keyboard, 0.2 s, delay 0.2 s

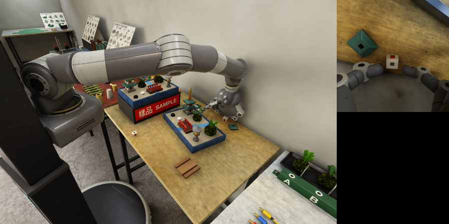R 318 551 769, 7 99 10, -78 0 62, 34, tips 0 -30 158, 30 125 157, 0 27 160, -30 125 157. Base. Camera 581, 0 56 83, 100 0 0

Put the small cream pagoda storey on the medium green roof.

> f9
